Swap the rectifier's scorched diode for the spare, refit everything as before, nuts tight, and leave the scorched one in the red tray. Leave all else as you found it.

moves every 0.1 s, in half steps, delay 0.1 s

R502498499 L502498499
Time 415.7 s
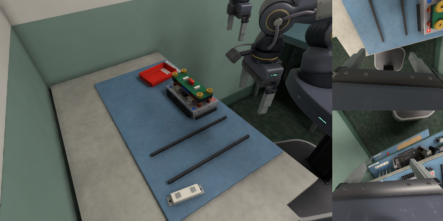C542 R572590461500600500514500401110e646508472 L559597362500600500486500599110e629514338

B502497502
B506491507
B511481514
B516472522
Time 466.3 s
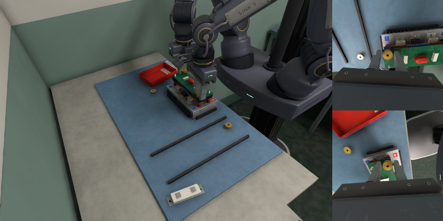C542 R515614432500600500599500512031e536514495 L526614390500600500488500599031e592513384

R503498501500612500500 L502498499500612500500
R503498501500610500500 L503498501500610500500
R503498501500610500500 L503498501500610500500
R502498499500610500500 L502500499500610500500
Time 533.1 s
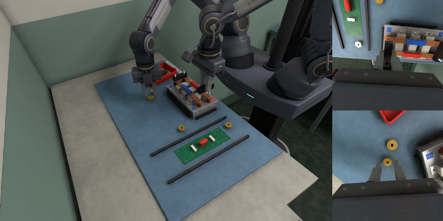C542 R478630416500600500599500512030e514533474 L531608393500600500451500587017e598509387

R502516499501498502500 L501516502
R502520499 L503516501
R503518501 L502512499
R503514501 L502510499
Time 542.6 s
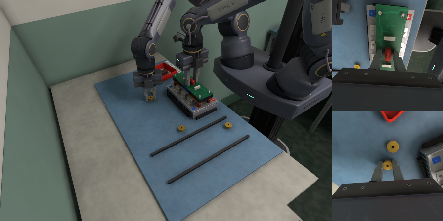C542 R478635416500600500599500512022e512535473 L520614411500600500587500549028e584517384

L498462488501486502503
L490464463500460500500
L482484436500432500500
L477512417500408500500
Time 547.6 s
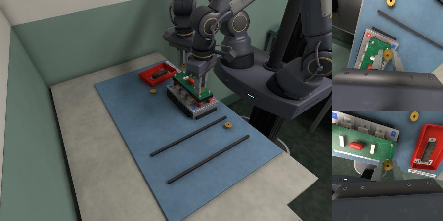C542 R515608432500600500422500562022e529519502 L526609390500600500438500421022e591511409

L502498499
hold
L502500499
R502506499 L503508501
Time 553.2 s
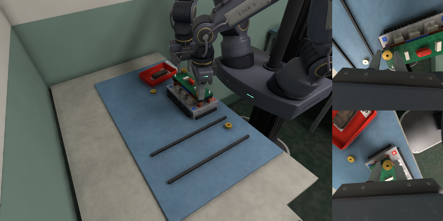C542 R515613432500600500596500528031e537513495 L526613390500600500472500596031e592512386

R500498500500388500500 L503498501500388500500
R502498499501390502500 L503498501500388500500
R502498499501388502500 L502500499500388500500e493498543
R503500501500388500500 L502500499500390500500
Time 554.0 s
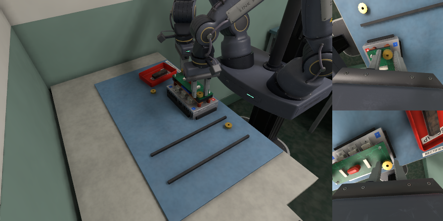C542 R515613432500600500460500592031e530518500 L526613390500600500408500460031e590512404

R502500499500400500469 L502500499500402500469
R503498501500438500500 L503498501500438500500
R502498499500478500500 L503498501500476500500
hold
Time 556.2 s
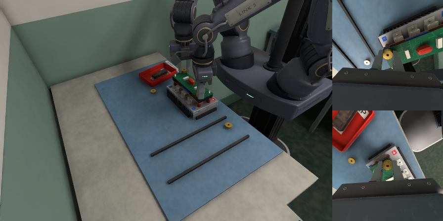C542 R515613432500600500598500480022e538512494 L526613390500600500520500598022e592513382

R503498501500610500500 L500500500500610500500e498506477
R503498501500612500500 L501500502500612500500
R503498501500612500500 L501500502500612500500
R503498501500610500500 L501500502500610500500
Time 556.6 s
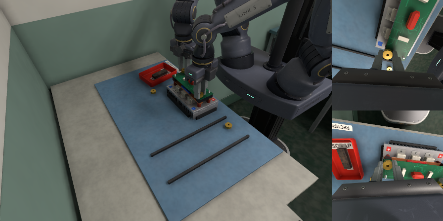C542 R515613432500600500550500413022e541511491 L526613390500600500587500550022e592515376

R504498500500610500500 L501500502500608500500
R504498500500610500500 L501500502500608500500
R504498500500612500500 L501500502500612500500
R504498500500610500500 L501500502500612500500
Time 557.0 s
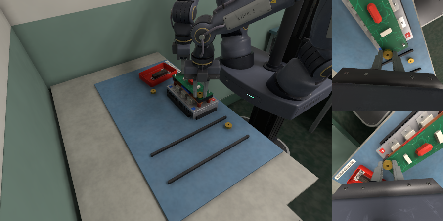C542 R515613432500600500469500405022e544509489 L526613390500600500595500470022e592518370

R504498500500612500500 L501500504500612500500
R504498499500612500500 L503500503500614500500
R504498499500610500500 L503500501500612500500
R504498499500606500510 L503500501500604500510
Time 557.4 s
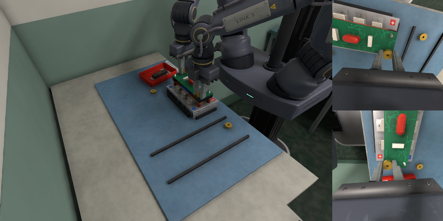C542 R515613432500600500408500460022e547508487 L525613390500600500540500408022e591521363

R502498499500566500509 L503500501500564500509
R502498499500516500500 L503500501500516500500
R502498499500456500500 L503500501500458500500
R502498499500410500500e483506513 L503500501500410500500
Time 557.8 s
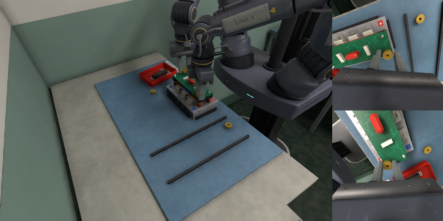C542 R515613432500600500403500474031e547508486 L526614390500600500526500403031e591522362

R503500501500390500500 L503498501500390500500
R503500501500386500500 L501498502500386500500
R503498501500388500500 L500498500500388500500
R501498502500390500500 L502498499500390500500
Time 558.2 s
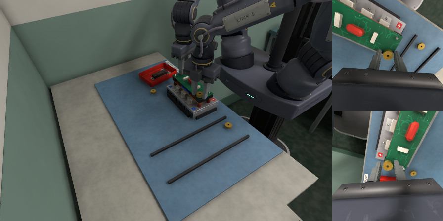C542 R515613432500600500455500410031e544509489 L526614390500600500589500455031e591518368

R501500502500390500500 L503498501500390500500
R502500499500390500500 L503500501500390500500
R502498499500388500500 L502498499500388500500
R503498501500388500500 L502498499500388500500
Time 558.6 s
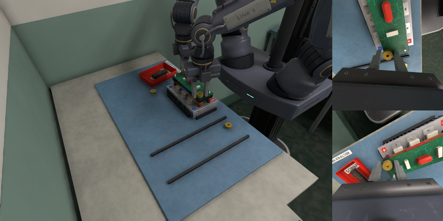C542 R515613432500600500537500407031e542510491 L526614390500600500593500537031e592516374

R501500502500390500500 L503498501500390500500
R501500502500390500500 L503500501500390500500
R502498499500388500500 L502500499500388500500e497490537
R502498499500390500500 L503498501500392500500
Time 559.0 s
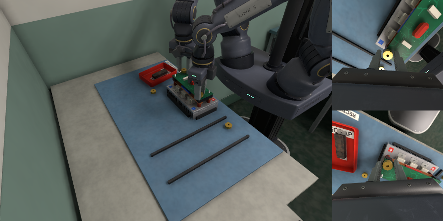C542 R515613432500600500594500466031e539512493 L526614390500600500534500594031e592513381

R503498501500388500500 L501498502500390500500
R503500501500390500500 L502500499500390500500
R502500499500390500500 L502498499500388500500
R502498499501390502500 L503498501500390500500
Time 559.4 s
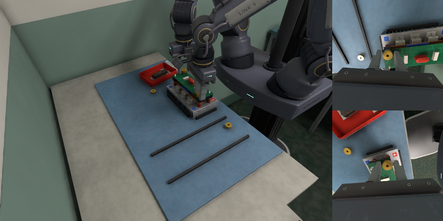C542 R515614432501600500587500549031e536513495 L526614390500600500451500587031e591512389

R503498501501390502500e482512513 L503500501500392500500
R503498501500390500500 L503500501500390500500
R500500500500390500500 L500498500500390500500
R502500499500390500500 L502498499500390500500
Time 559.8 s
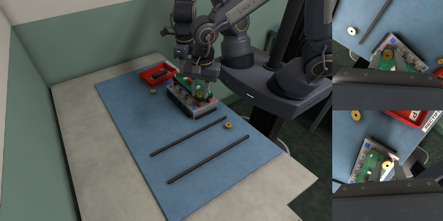C542 R515613432500600500522500598031e532516498 L526614390500600500402500522031e591511397

R503498501500390500500 L502500499500390500500
R503498501500390500500 L503498501500390500500
R502500499500390500500 L503498501500390500500
R502500499500398500469 L502500499500398500469
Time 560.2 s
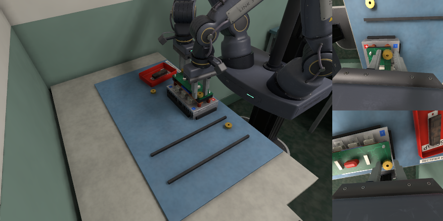C542 R515614432500600500443500582031e529519500 L526613390500600500418500443031e590512405

R503498501500436500500 L502500499500436500500
R503498501500474500500 L502498499498476501500
hold
L503500501500500500500
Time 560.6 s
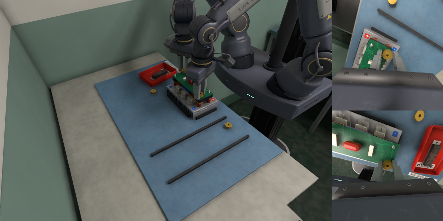C542 R515613432500600500421500561022e528520501 L526614390500600500438500421023e589513409

hold
hold
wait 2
R502498499500548500500 L502500499500546500500
R502498499500594500500 L502500499500594500500
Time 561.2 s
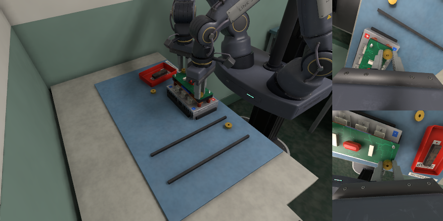C542 R515613432500600500431500572022e528519501 L526614390500600500428500431022e589512407

R502498499500608500500 L502500499500610500500
R502498499500612500500 L502500499500612500500
R502498499500610500500 L502500499502610499500
R502498499500610500500 L502500499502610499500
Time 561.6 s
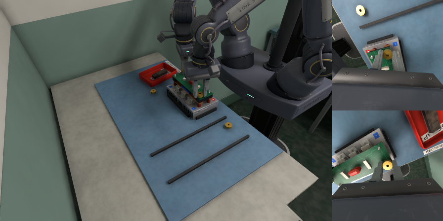C542 R515614432500600500507500600022e532516498 L526614390500600500400500507022e591511398

R502498499500612500500 L502500499500612500500
R503498501500612500500 L502500499500610500500
R503498501500610500500 L502500499500610500500e499504470
R503498501500610500500 L500500500500610500500
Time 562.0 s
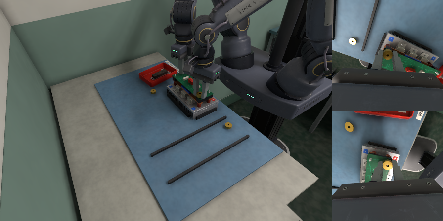C542 R515614432500600500579500561022e536514496 L526614390500600500439500580022e591512390

R503498501500612500500 L500500500500612500500
R503498501500610500500 L500500500500610500500
R503498501500612500500 L500500500500612500500
R503498501500610500500 L500500500500610500500
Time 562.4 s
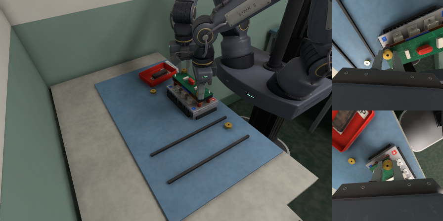C542 R515614432500600500598500481022e539512493 L526614390500600500519500598022e592513382

R503498501500612500500e506496493 L500500500500612500500
R503498501500614500500 L501500502500612500500
R503498501500612500500 L501500502500612500500
R504498500500608500500 L501500502500610500500
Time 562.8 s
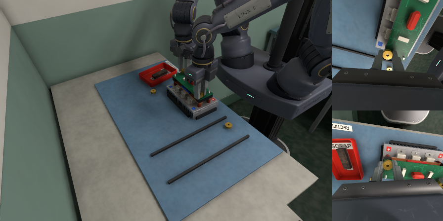C542 R515614432500600500551500414022e541511492 L526614390500600500586500551022e592515375

R504498500500612500500 L501500502500610500500
R504498500500612500500 L501500502500610500500
R504498500500610500500 L501500502500612500500
R504498500500610500500 L501500502500612500500
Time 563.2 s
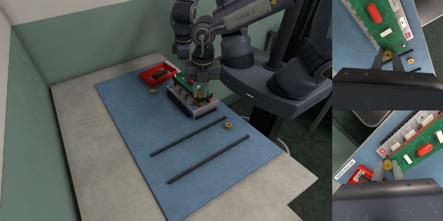C542 R515614432500600500469500405022e544509489 L526614390500600500595500469022e592518369

R504498500500610500500 L503500501500610500500
R504498499500610500500 L503500501500610500500
R504498499500610500500 L503500501500610500500
R504498499500606500510 L503500501500606500510
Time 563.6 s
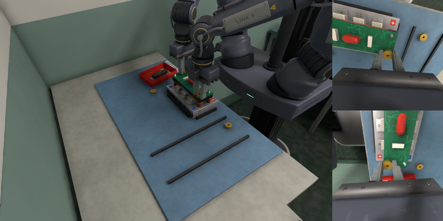C542 R515614432500600500408500461022e547508487 L525614390500600500539500408022e591521363

R504498499500564500509 L503500501500564500509
R504498499500514500500 L503500501500514500500
R502498499500456500500 L503500501500456500500
R501500502500410500500 L503500501500410500500
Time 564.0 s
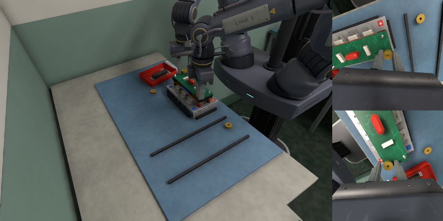C542 R515614432500600500404500474032e547508486 L526614390500600500526500404031e591522362

R501500502500390500500 L503498501500392500500
R503500501500388500500 L503498501500388500500
R500498500500388500500 L500498500500388500500e500484534
R501498502500390500500 L500498500500390500500
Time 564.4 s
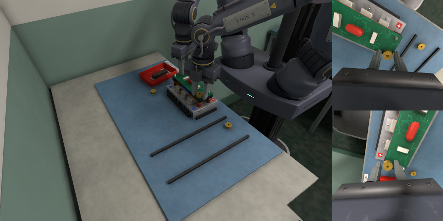C542 R515614432500600500455500411031e544509489 L526614390500600500589500455031e591518368

R503498501500390500500 L501498502500390500500
R503500501500390500500 L503498501500388500500
R502500499500390500500 L502498499500390500500
R502498499500386500500 L502498499500388500500
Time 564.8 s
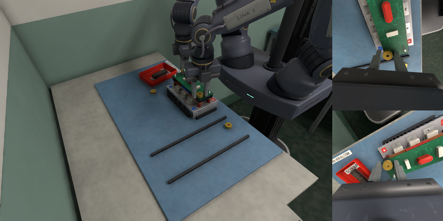C542 R515614432500600500536500407031e542510491 L526614390500600500593500536031e592516374

R502498499500388500500 L502498499500388500500
R501500502500390500500 L503500501500390500500
R503500501500388500500e481510512 L503500501500388500500
R503498501500388500500 L503498501500388500500
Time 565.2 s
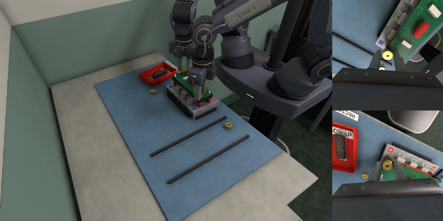C542 R515614432500600500594500465031e539512493 L526614390500600500535500594031e592514381

R503498501500388500500 L503498501500388500500
R502498499501390502500 L503500501500390500500
R502500499500386500500 L502500499500386500500
R501500502500390500500 L502498499500390500500
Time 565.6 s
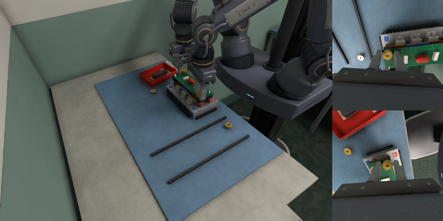C542 R515614432500600500588500548031e536514495 L526614390500600500452500588031e591512388

R501498502500390500500 L501498502500390500500
R503498501500388500500 L501498502500390500500e495498543
R502500499500388500500 L502500499500388500500
R502500499500388500500 L502498499501388502500
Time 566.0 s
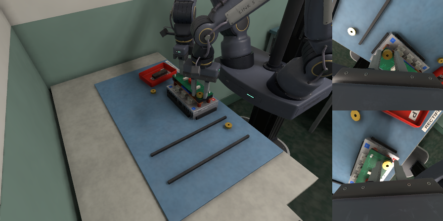C542 R515614432500600500522500597031e533516497 L526614390500600500402500522031e591512397

R502498499500390500500 L502498499500390500500
R502498499500388500500 L503498501500388500500
R503498501500390500500e478518515 L503500501500390500500
R503498501500400500469 L502500499500402500469
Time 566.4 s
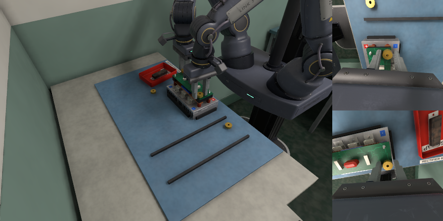C542 R515614432500600500442500581031e529519500 L526614390500600500419500442031e590512406

R502500499500438500500 L502500499500438500500
R502500499500476500500 L502498499500476500500
hold
hold
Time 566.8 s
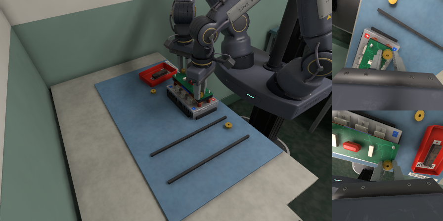C542 R515614432500600500421500561023e527520501 L526614390500600500438500421023e589513409

hold
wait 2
R502498499500546500500 L502500499498546501500
R502498499500594500500 L502500499498594501500
R502498499500610500500 L502500499500610500500
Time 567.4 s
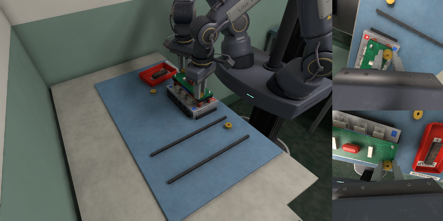C542 R515614432500600500438500579022e529519500 L526614390500600500421500439022e590512405

R502498499500610500500 L502500499500610500500
R502498499500610500500 L502500499500608500500
R503498501501612502500 L502500499500612500500
R503498501501612502500 L502500499500612500500
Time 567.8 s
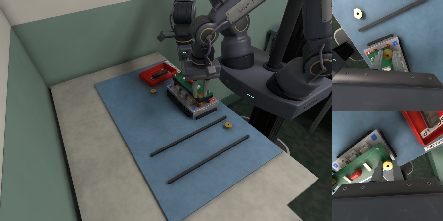C542 R515614432500600500518500598022e533516497 L526614390500600500402500518022e591512396

R503498501500612500500 L502500499500610500500
R503498501500610500500 L502500499500610500500
R503498501501612502500 L500500500500612500500
R503498501501610502500 L500500500500610500500
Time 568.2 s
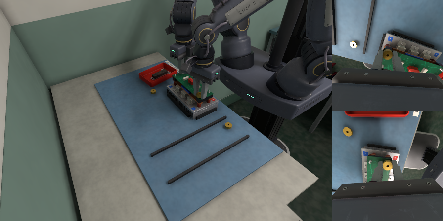C542 R515614432500600500585500552022e536514495 L526614390500600500448500585022e592512387

R503498501500612500500 L500500500500612500500
R502498499500610500500 L500500500500610500500
R503498501500612500500 L500500500500612500500
R503498501500610500500 L500500500500610500500e497508475
